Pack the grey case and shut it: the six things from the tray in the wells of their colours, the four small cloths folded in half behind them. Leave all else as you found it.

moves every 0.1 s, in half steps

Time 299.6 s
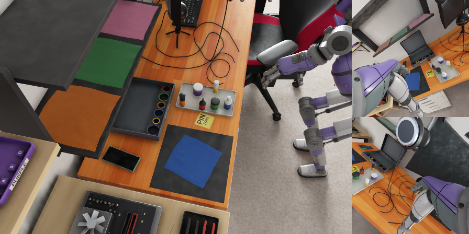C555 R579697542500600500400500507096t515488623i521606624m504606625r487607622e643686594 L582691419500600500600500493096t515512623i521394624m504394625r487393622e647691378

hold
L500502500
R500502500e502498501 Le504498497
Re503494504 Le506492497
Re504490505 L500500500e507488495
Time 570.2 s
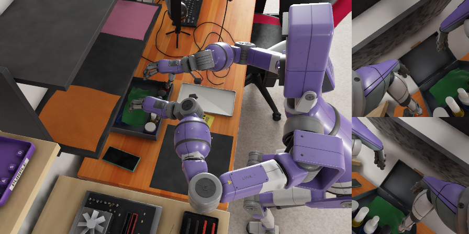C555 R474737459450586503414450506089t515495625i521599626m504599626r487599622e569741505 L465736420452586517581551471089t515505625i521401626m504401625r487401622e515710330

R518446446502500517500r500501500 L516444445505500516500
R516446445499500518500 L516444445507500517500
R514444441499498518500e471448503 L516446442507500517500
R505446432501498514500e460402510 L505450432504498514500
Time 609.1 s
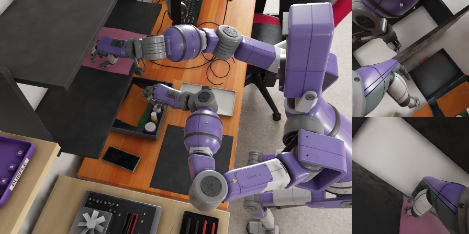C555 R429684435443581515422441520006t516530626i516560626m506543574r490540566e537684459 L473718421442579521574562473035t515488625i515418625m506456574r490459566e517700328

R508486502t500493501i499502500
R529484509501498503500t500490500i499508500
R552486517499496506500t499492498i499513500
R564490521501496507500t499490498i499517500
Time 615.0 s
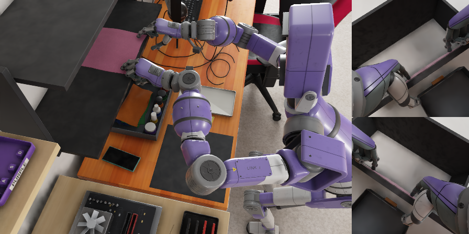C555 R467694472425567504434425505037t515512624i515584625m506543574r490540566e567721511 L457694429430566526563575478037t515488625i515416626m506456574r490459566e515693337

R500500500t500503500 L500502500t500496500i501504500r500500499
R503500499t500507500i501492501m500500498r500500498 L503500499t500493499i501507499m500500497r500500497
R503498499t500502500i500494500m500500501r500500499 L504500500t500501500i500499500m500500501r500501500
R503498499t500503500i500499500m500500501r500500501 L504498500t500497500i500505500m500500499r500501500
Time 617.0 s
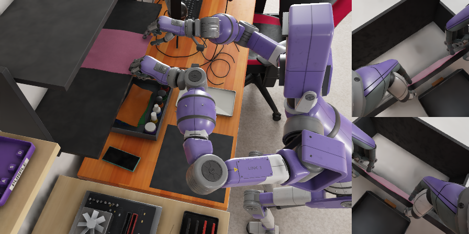C555 R470691470426567504433426505010t515530624i515568626m506543574r490540566e567719512 L461691429430566525563575478007t515467623i515434625m506456573r490460565e516692336

R503498499t500501500i500495499m500501500r500499500 L503498499t499498501i500502500m500500501r500500501
Rt500504500i500494500r500500501 L501500498t500500501i500499500
R500498500i500495500m500500501r500500501 L501498498t500497500
R500496500t499504500i500494500 Lt500495500
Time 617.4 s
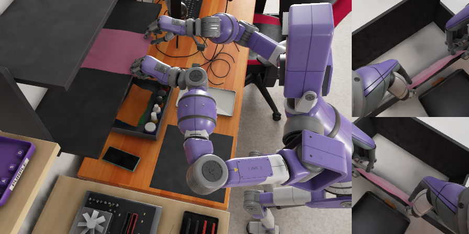C555 R471690470426567504433426505005t516534624i515564626m506544574r490540567e567719512 L462690428430567525563574478006t515466624i515434625m507456574r490460566e516691336

R502498501t500504500i501492499 L502496501
R503498499t500504500i501492499 L502496501t500496500
R503498499t500504500i501492499 L502496501t500496500
R501498498t500504500i500497499 L500496500t500496500
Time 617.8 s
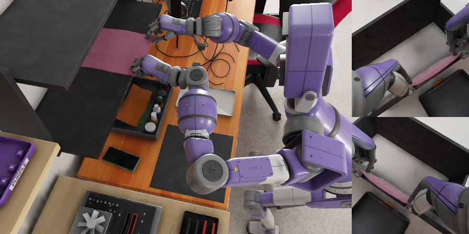C555 R471689470426567504433426505000t515538624i516560626m506543574r490540567e567718512 L462690429430567525563574478001t515461624i515434625m507456574r490460566e516691336

Rt500504500 L501498498t500496500
R500500500t500504500 L503498499t500495500
Rt500505500 Lt500495500
R502500501t500505500
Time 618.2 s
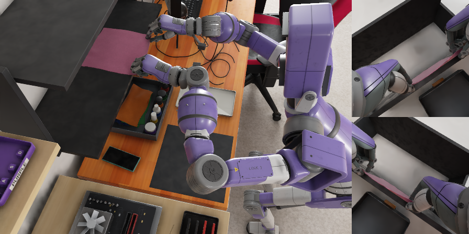C555 R471689470426567504433426505000t515543625i516559626m506544575r490540567e567718512 L462689428430567525563574478000t515455625i515434625m507456574r490460566e516691336

L502500501i500501500
R503500499t500502499i501497499r500500499 Lt500497498i501505499m500500499r500500499e503490499
Rt500506497i501492498m500500498r500500498 Lt500499500i500501500m499500500r500500499
Rt501508496i502489497m500500497r500500497 Li500504500r500501500
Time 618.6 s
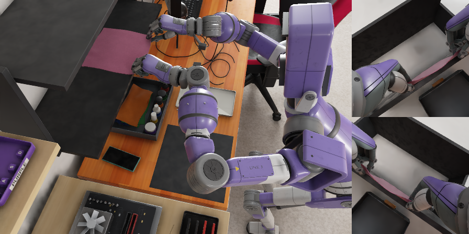C555 R472689470426567504433426505000t515543625i516559626m506544574r490540565e567718512 L463689428430567525563575478000t515453624i516436625m506456574r490460566e516689336

Rm500500497r500500497 Lm500500501
Rm500500497r500500497 Li500504500r500500501
Rm500500497r500500497 Li500504500
Rm500500497r500500497 Li501505500
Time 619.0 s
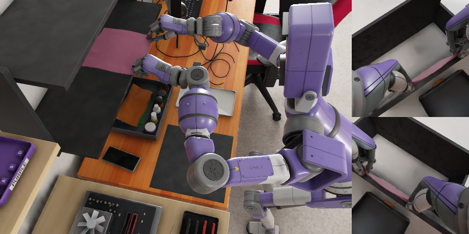C555 R472689470426567504433426505000t516543624i516558625m506544570r490540561e567718512 L463689428430567525563575478000t515455625i515439626m506456574r490460567e516689336

R500500500m500500497r500500497 L501498498i501506500
R508494498m500500497r500501497 L508492498i501507499
R516486495m500500497r500501497 L516486495i501508499
R521482495501500503500m500500497 L521482495499500502500i501508499
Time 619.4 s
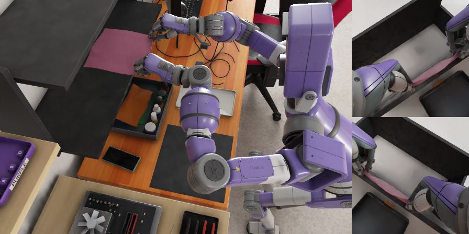C555 R474687470426567504434425505000t516543624i516557625m506544566r490541558e567717512 L465687428430566525563575478000t516457626i516442626m506456574r490460567e516689335

R521482495i501492497m500500497r500501498 L521482495t500493498i501505498r500500499
R521484495 L520484497502500501500t500488496i501510496m500500498r500500498
R519484494m500501498r500501499 L518484496t501485496i502512496m500500497r500500497
Rr500501499 L511488497i502513496r500500497
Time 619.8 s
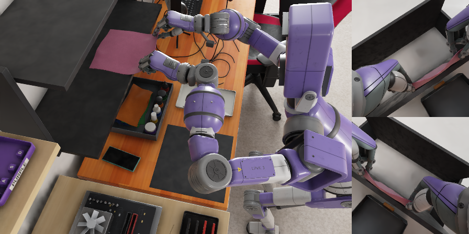C555 R478684468425566505434425505000t516543624i516558625m506545563r490542556e568716513 L469683427429566526562575478000t515456626i516441626m506456572r490460564e517687334

R504498500 Lt501487496m500500497r500500497
Lm500500497r500500497
R500500500 L500502500m500500497r500500497
L500500500499500502500m500500497r500500497
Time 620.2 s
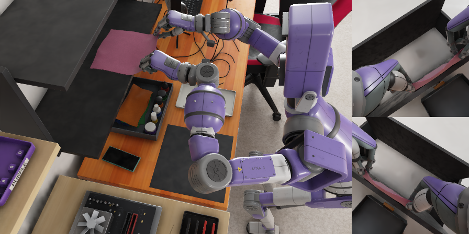C555 R478684468425566505434425505000t516543624i516558625m506545563r490543555e568715513 L469683427429566526562575478000t515456626i516441626m506456570r490460561e517687334

Lm500500497r500499497
L500500500m500500497r500499497
R503498499 L503498499m500500497
R514486492501500503500 L515488490502500501500m500500497r500499498
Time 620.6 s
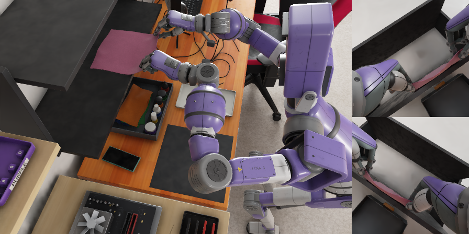C555 R479683468425566505434425505000t516543624i516558625m506545563r490543555e568715513 L470683427429565526561576478000t515456626i516441626m506455566r490459557e517686334

R527474485500500504500 L527476483501500503500m500500497
R537468479500500504500 L534468480502500505500m500500497r500499499
R537468479500500504500 L536468481r500499499e513478484
R534470480500500504500 L534470480501500503500
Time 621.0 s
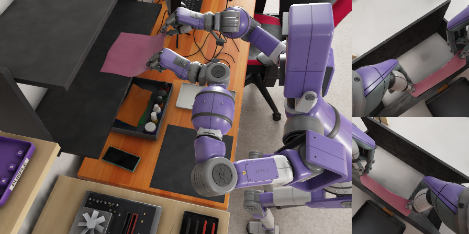C555 R485677464423563505437423505000t516543624i516558625m506545563r490543555e568712513 L476677423427563526559578479000t515456626i516441626m506455563r490458556e519683331

R533470482500500504500 L534470480503500504500
R534468480500500504500 L534468480502500505500
R534470480500500504500 L536470481
R532476483501498503500 L532476483501500503500
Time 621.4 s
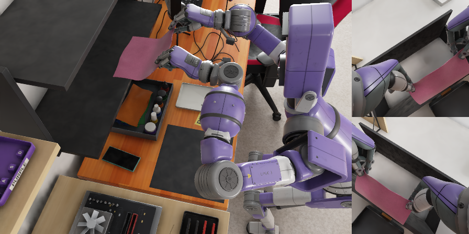C555 R493670460420560504440420504000t516543624i516558625m506545563r490543555e567708512 L484669418425560527557580479000t515456626i516441627m506455563r490457555e522680327

R530482487501498503500 L530482487
R527486488501500503500 L527486488501498503500
R527488488 L526486489
R527486488501500503500 L527486488501500503500e500502500
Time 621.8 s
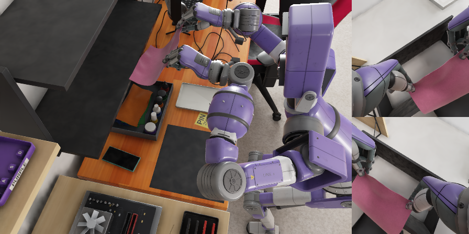C555 R499667457419559504441419504000t516543624i516558625m506545563r490543555e566705512 L490666415424559527555581480000t515456626i516441627m506455563r490457555e523678326

R529486489 L529486489e498504499
R527486488 L527488488
R525488488499500502500 L525488488501500503500
R514500496 L514498496
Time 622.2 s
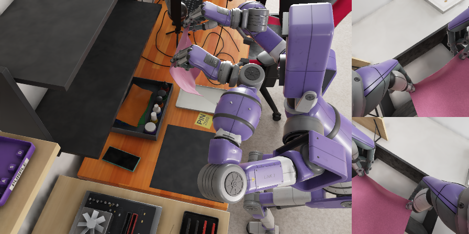C555 R505664454418557504443418504000t516543624i516558625m506545563r490543555e566702512 L496663413423557528553582481000t515456626i516441627m506455563r490457555e524678325

R499512502 L498512504
R491518509 L491520509
R489520508 L492520507
R493520505 L493520505
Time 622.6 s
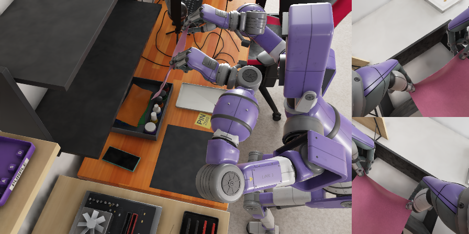C555 R503668456418558504443418504000t516543624i516558625m506545563r490543555e567705513 L494667414423557528554582481000t515456626i516441627m506455563r490457555e523680326

R492522507 L492522507
R484530512 L483532514499500497500
R478542520499500497500 L478542520e490516510
R474548522500500496500 L474548522499500497500e490518515
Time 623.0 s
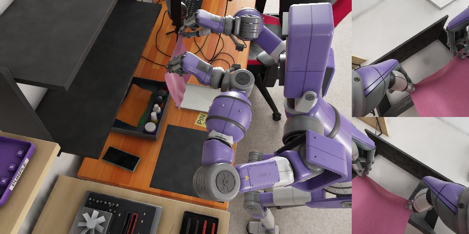C555 R500675459419559504442419504000t516543624i516558625m506545563r490543555e571710515 L491675417423558527555581480000t515456626i516441627m506455563r490457555e521683327

R475548521 L475548521499500497500e488522514
R475548521499500497500 L475548521499500497500
R476548523500500496500 L475548521497500496500
R476550523500500496500 L474550522498500495500
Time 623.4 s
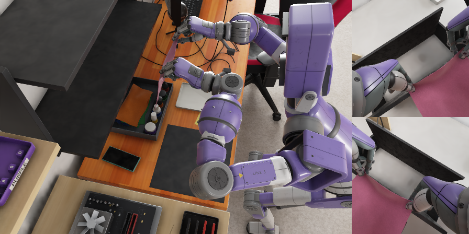C555 R494686464421561505439421504000t516543624i516558625m506545563r490543555e576716518 L485686422425561527557579479000t515456626i516441627m506455563r490457555e518688330

R475548521499500497500 L477548522
R479542518499500497500 L481542519499500497500e492516514
R484536516500500496500 L482538515497500496500
R486536513500500496500 L486534513498500495500
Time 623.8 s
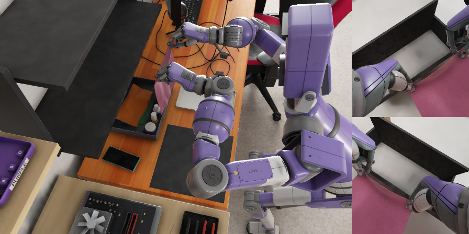C555 R491694467422563504437422504000t516543624i516558625m506545563r490543555e580721519 L481694426426563526559578479000t515456626i516441626m506455563r490457555e516693334

R486536513500500496500 L488536514
R485536515500500496500 L485536515499500497500
R485538515498500495500 L483538514497500496500
R485538515498500495500 L485536515498500495500
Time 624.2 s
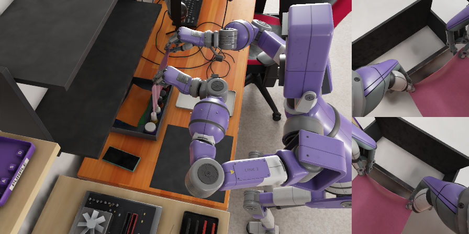C555 R487704470425566504434425505000t516543624i516558625m506545563r490543555e583724520 L478703429429566525562575478000t515456626i516441626m506455563r490457555e514698336

R486532513500500496500 L486534513e497510514
R491520509 L492520510499500497500
hold
hold
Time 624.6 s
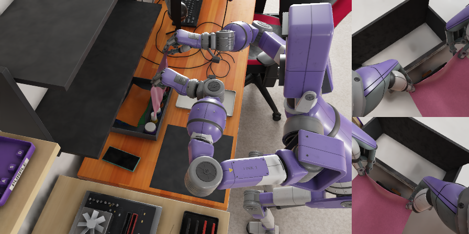C555 R486707472426567504433426504000t516543624i516558625m506545563r490543555e584725520 L476707431430567525563574478000t515456626i516441626m506455563r490457555e514699338

hold
hold
hold
hold
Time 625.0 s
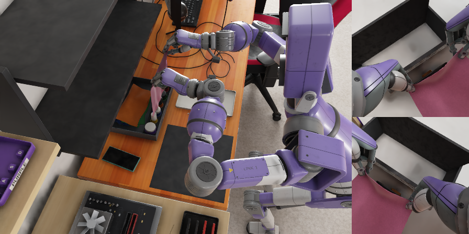C555 R486707472426567504433426504000t516543624i516558625m506545563r490543555e584725520 L476707431430567525563574478000t515456626i516441626m506455563r490457555e514699338

hold
hold
hold
hold
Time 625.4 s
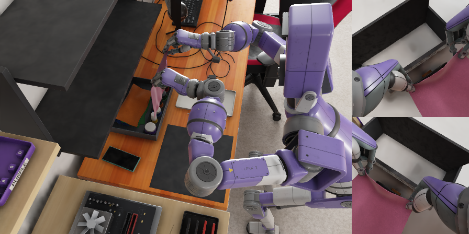C555 R486707472426567504433426504000t516543624i516558625m506545563r490543555e584725520 L476707431430567525563574478000t515456626i516441626m506455563r490457555e514699338

hold
hold
hold
hold
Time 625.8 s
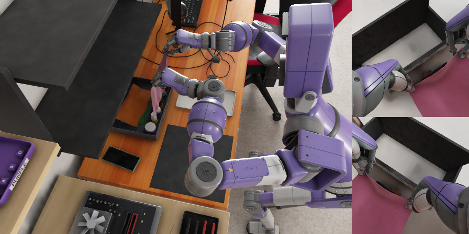C555 R486707472426567504433426504000t516543624i516558625m506545563r490543555e584725520 L476707431430567525563574478000t515456626i516441626m506455563r490457555e514699338

hold
hold
hold
hold
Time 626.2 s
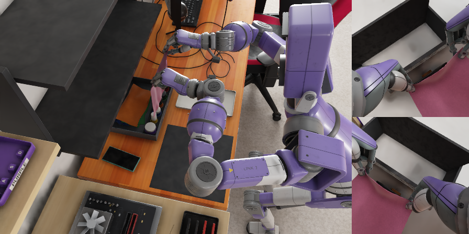C555 R486707472426567504433426504000t516543624i516558625m506545563r490543555e584725520 L476707431430567525563574478000t515456626i516441626m506455563r490457555e514699338

hold
hold
R491504504 L490504501
R481508506 L479508505
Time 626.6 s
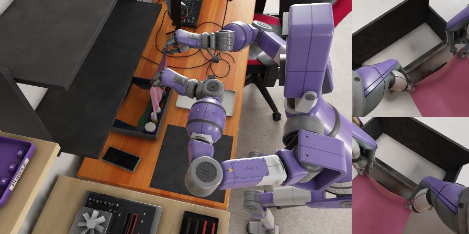C555 R484708472426567504433426504000t516543624i516558625m506545563r490543555e584726520 L475707431430567525563574478000t515456626i516441626m506455563r490457555e514699338

R474510506499500497500 L474510506
R474510506 L476510507499500497500
R477508505 L477510505
R478510506 L477510505
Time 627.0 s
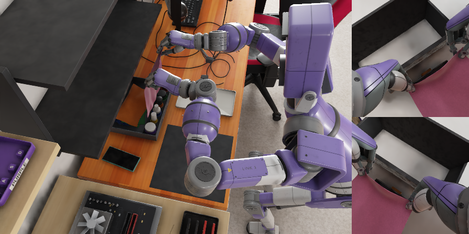C555 R479710474427568504432427505000t516543624i516558625m506545563r490543555e581727518 L470709432431568524564573477000t515456626i516441626m506455563r490457555e513701339

R481514506501500498500 L479514505
R484520505 L484520505
R485522503 L486522504499500497500
R485524503 L486522504e499504502
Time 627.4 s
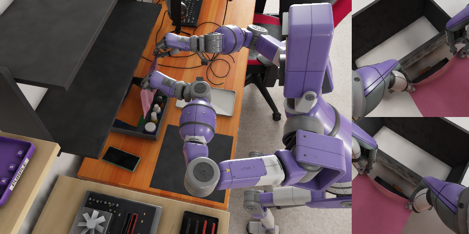C555 R475714475427569504431427504000t516543624i516558625m506545563r490543555e580729517 L466714433432569524565573477000t515456626i516441626m506455563r490457555e513703340

R485522503499500497500 L486522501
R485522503 L486522501
R489522503 L487524502499500497500
R493522501 L492524502
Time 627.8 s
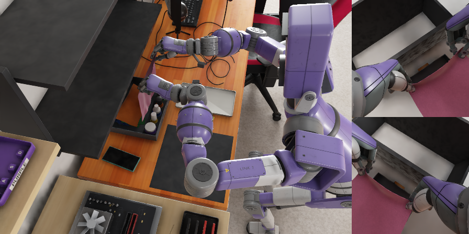C555 R472719475428570504431428505000t516543624i516558625m506545563r490543555e580731516 L463719434432570524566572477000t515456626i516441626m506455563r490457555e513705340

R493522501501500498500 L495522502
R493522501 L495522502
R495524502499500497500 L493522501499500497500
R495522502 L492520502
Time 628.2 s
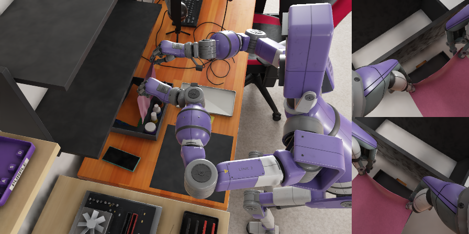C555 R471724476429571504429429505000t516543624i516558625m506545563r490543555e580733516 L462724434433571524567571477000t515456626i516442626m506455563r490457555e513708340

R495518502 L495518502e500502500
R495514502501500498500 L496516500499500497500
R495512502 L496512500
R495512502499500497500 L495512502
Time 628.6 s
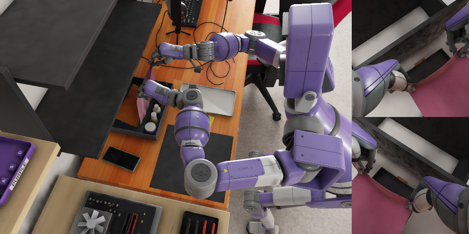C555 R470727476430571504429430504000t516543624i516558625m506545563r490543555e580734515 L461727434434572523568570476000t515456626i516442626m506455563r490457555e513709341

R492512502 L492510502499500497500
R487510502499500497500 L487508502
R486508501 L486508504
R486508501499500497500 L486510504499502497500
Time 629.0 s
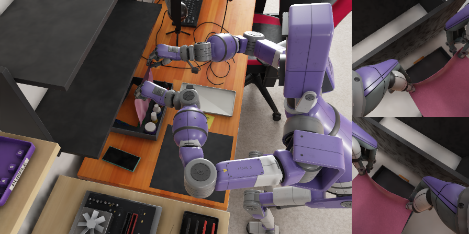C555 R467730476431573503427431505000t516543624i516558625m506545563r490543555e578734514 L458729435435573523569569476000t515456626i516442626m506455563r490457555e513710342

R484510505 L482510504
R479512505501500498500 L479512505
R477514505501500498500 L479514505499500497500
R477512505499500497500 L477514504
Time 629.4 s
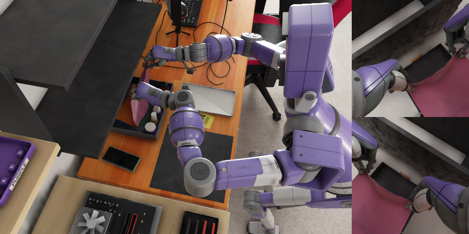C555 R463732477433574503426433505000t516543624i516558625m506545563r490543555e575735513 L454732436437574523570567475000t515456626i516442626m506455563r490457555e512711343

R477514505500502496500 L475516504497500496500
R475520504501500494500 L474520506498500495500e498498517
R474522506499500493500 L474520506498500495500
R471520507498500495500 L472518505498500495500
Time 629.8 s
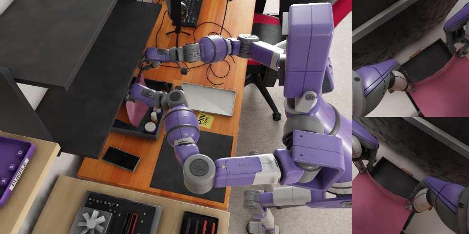C555 R457737479436577503423436505000t516543624i516558625m506545563r490543555e572735510 L448736437440577522572564474000t515456626i516442626m506455563r490457555e512712346

R472520505499500493500 L472522505497500494500
R472522505499500493500 L471520507497500494500
R471520507501500494500 L471520507498500495500
R471520507501500494500 L471522507499500493500
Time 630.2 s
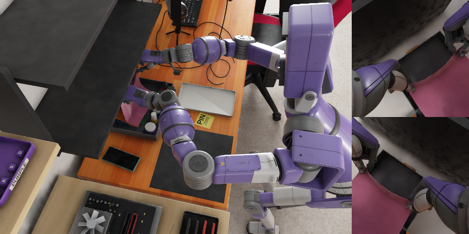C555 R451741480440580504420440505000t516543624i516558625m506545563r490543555e567734508 L442741439444580520575560473000t515456626i516442626m506455563r490457555e512713349

R475520504499500493500 L474520506499500493500
R477518505498500495500 L477518504498500495500
R479518505498500495500 L480518503497500494500
R481518506501500494500 L482518504497500494500e499496518
